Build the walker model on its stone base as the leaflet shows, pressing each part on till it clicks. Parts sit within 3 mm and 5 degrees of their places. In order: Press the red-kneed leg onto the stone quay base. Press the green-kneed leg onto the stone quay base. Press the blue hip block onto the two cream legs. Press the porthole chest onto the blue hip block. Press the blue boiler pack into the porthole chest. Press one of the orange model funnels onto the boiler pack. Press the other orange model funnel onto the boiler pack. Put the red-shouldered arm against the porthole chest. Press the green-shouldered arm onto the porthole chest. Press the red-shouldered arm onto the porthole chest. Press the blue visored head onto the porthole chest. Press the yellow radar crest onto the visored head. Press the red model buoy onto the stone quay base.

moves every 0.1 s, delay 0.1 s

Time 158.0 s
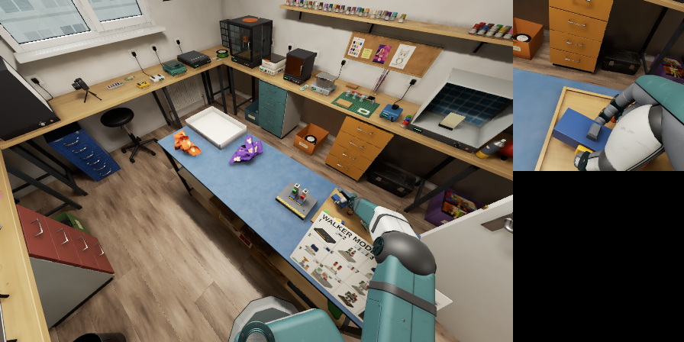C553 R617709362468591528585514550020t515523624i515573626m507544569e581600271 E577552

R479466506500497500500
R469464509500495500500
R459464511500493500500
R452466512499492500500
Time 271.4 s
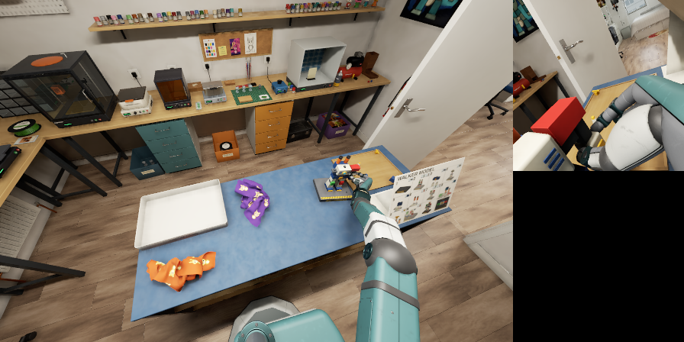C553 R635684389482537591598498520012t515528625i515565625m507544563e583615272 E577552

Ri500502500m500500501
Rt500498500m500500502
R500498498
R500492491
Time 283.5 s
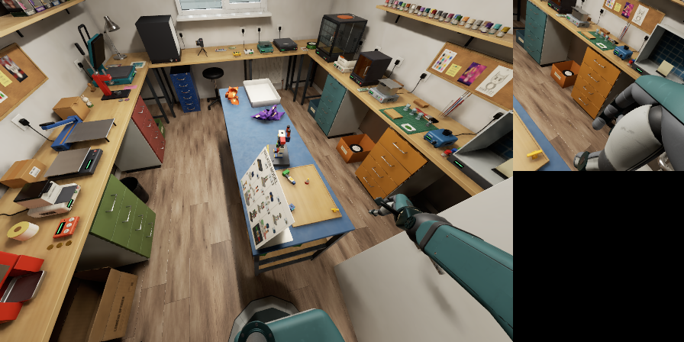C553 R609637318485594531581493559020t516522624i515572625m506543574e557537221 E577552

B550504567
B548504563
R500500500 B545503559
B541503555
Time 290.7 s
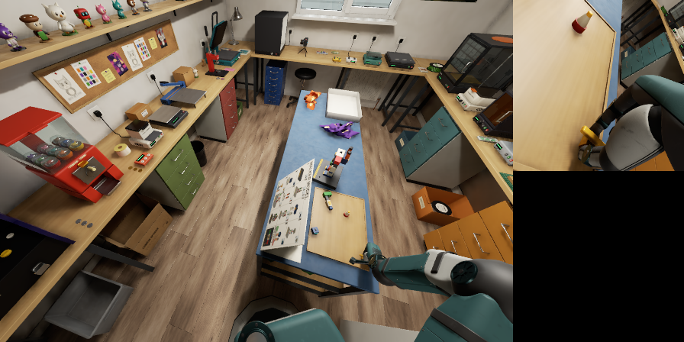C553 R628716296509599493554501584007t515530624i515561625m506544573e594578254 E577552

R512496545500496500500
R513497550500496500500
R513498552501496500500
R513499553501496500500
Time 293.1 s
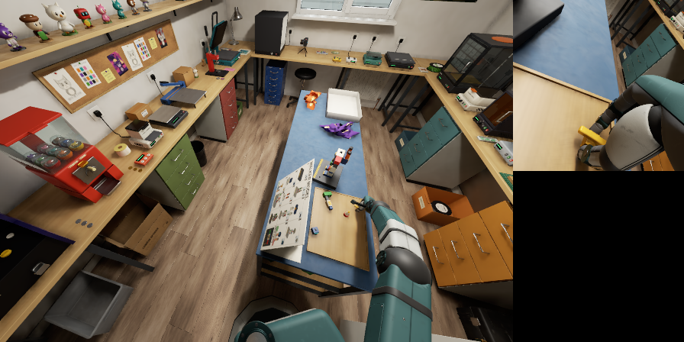C553 R645718357490599508569501573007t515531624i515561625m506544573e591618268 E577552

R501502496513521511500
R501502496515520510500
R501503496516520509500
R501504495518519509500
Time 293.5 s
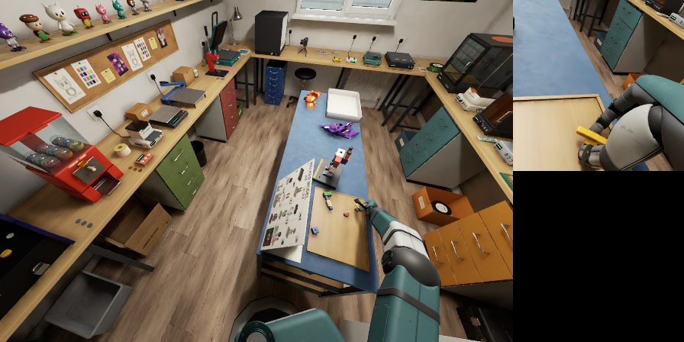C553 R645718356482593532587500549007t515531624i515561625m506544573e592614267 E577552

R500504495519517508500
R500505496519515506500
R500505497518512505500
R500504497515510504500
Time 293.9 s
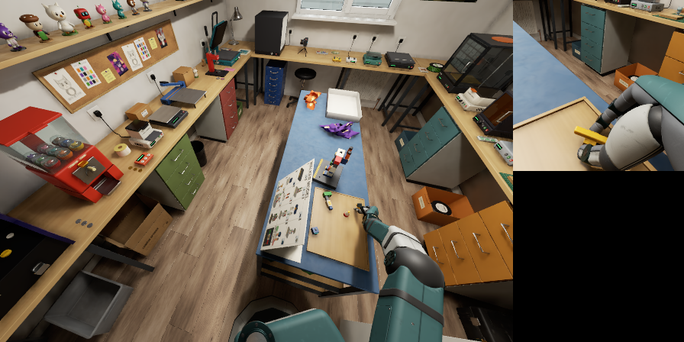C553 R645718356483579560596500526007t516531624i515562625m506544573e593613267 E577552

R500504498513507503500
R500503498508504501500
hold
R500502500
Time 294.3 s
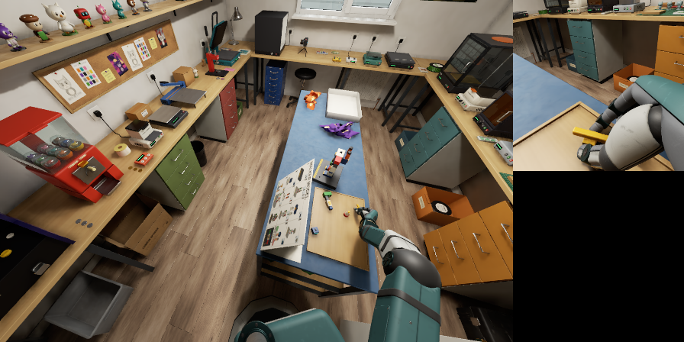C553 R645718356487568572598500518007t516531624i516561625m506544573e593615266 E577552

hold
Rt499501500i500499500
Rt499500500
Rt500499500i500501500
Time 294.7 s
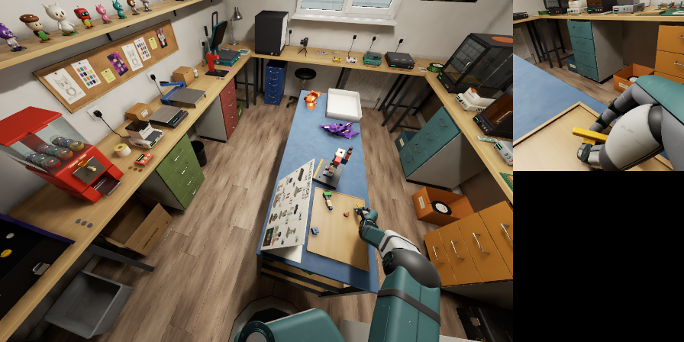C553 R645718356487568572598500518007t516531624i516561625m506544573e593615267 E577552

Rt500496500i500504500
Rt500494500i500506500
Rt499490500i499511500m500500501
Rt498490500i499512500
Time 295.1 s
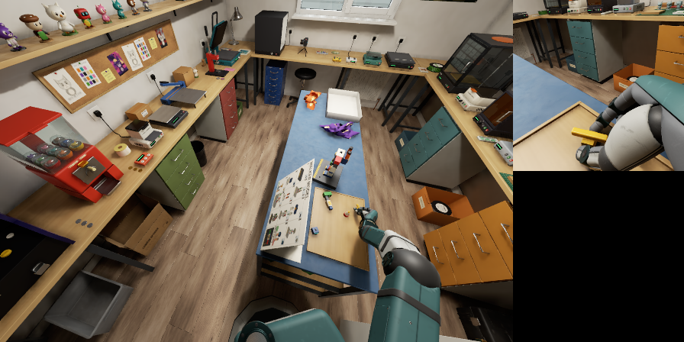C553 R645718356487568572598500518010t517528624i516563625m506544573e593615266 E577552

Rt498491500i499511500
Rt498493500i499509500m500500501
Rt498495500i499506501
Rt499501501i500502501
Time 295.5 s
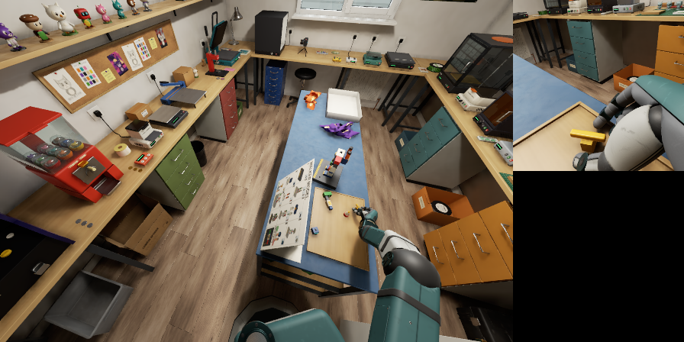C553 R645718356487568572598500518023t516520624i515574625m506544574e593615266 E577552

Rt499503500i500500501m500500499
hold
Ri500499500
Rm500500499
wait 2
R498490500499499500500
R495478499498498499500
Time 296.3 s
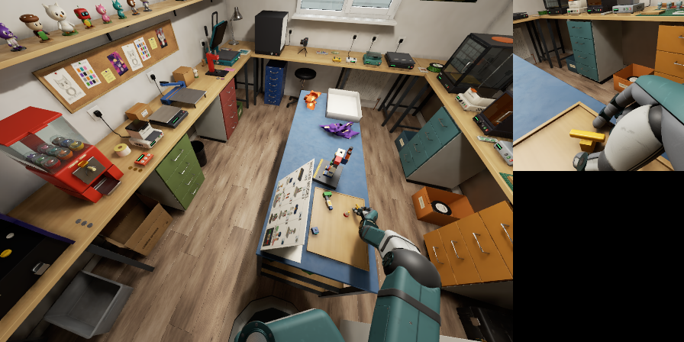C553 R645718356487568572598500518022t516521624i516574625m506544573e593615266 E577552

R485468500494493495500
R474468501489487490500
R466472501486482487500t500499500i500501500
R462478500485480485500t500495501i500503500m500500501
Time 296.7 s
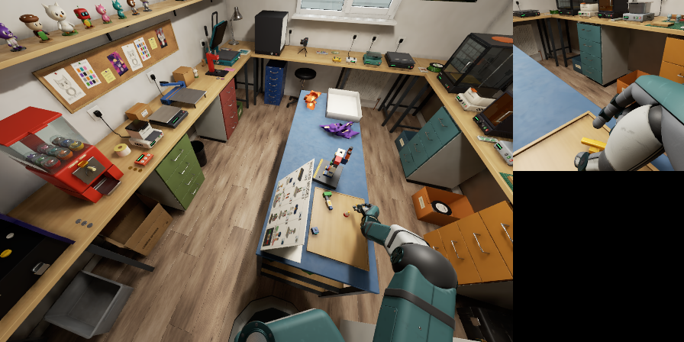C553 R639708355485574565596495527021t515523624i516574625m506544573e591602266 E577552

R460482498485479485500t500493501i499504500m500500502
R459485497485479485500t500494500
R458487495486478485500i500502500
R458489493486478485500
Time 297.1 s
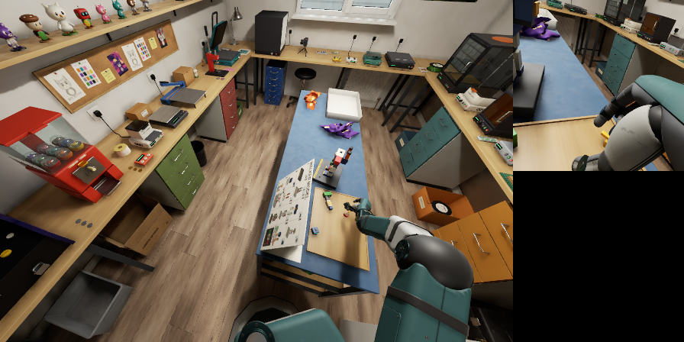C553 R624700353487589544582484555028t515517625i515577625m506544574e584588266 E577552

R458491491487478485500t500499500i500501500
R459493489487478486500
R459495487488477486500
R459496486488477485500
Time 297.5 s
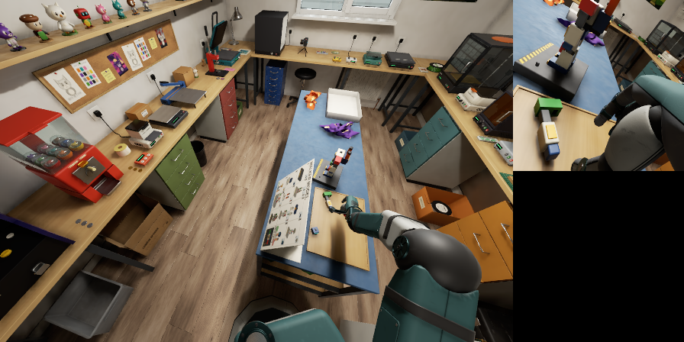C553 R608697348497597524557482580031t515515624i515578625m506544574e576578266 E577552

R460497484489477485500
R461498482489477486500
R462501480489476486500
R463502478490476486500
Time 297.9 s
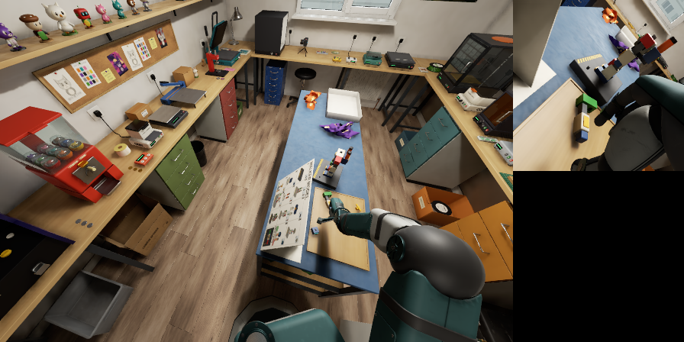C553 R593695340512599510523487596031t515515624i515578625m506544574e568571264 E577552

R466505476492478487500
R469507475493481489500
R476512476495486493500
R484515480497493496500
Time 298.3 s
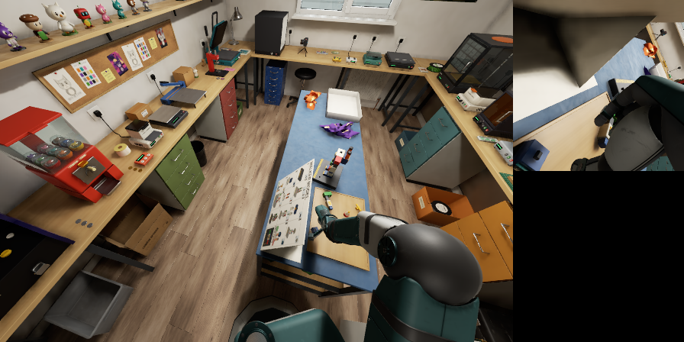C553 R580697330529596505490498599031t515515624i515578625m506544574e561566263 E577552

R491511488498497499500
hold
R499500499
hold
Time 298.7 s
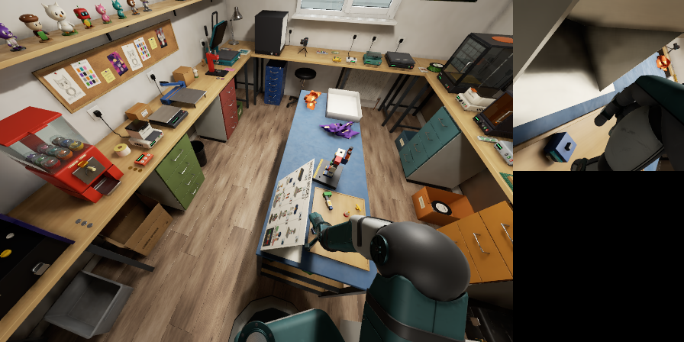C553 R575701324532595505483501598031t515515624i515578625m506544574e560567264 E577552

R500502500
R502511500
R504520500500501500500
R505526501
